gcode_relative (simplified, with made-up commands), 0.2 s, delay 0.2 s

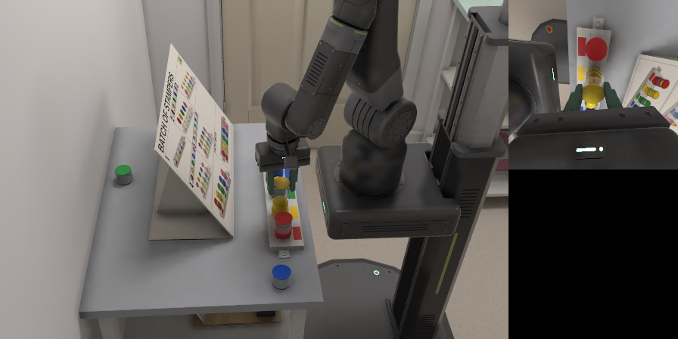R 276 65 100, 0 0 -100, 98 18 -1, 39. Base. Camera 385 1047 1013, -4 -75 -66, -100 5 0

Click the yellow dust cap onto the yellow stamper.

G91 G1 X1.0 Y0.1 Z-1.2 A0.0 B0.0 C0.0 S29.1
